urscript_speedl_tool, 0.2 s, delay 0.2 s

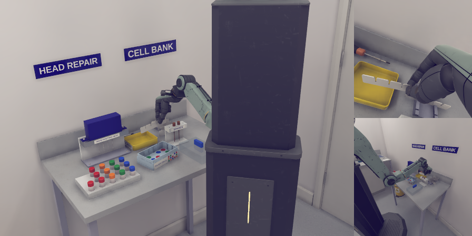R -109 718 1639, -25 97 -6, -46 -6 89, 0, tips 20 49 148, 22 65 150, 8 54 76, -13 50 68. Base. Camera 821, -1 40 92, 100 4 0

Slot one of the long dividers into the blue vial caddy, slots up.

speedl(in_tool([0.100, -0.178, 0.016, 0.02, -0.05, -0.14]), a=5)
rq_move(255)
set_thumb([0.000, 0.000, 0.000])
set_index([0.000, 0.000, 0.000])
set_middle([0.000, 0.000, 0.000])
set_ring([0.000, 0.000, 0.000])
set_base([0.000, 0.000, 0.00])
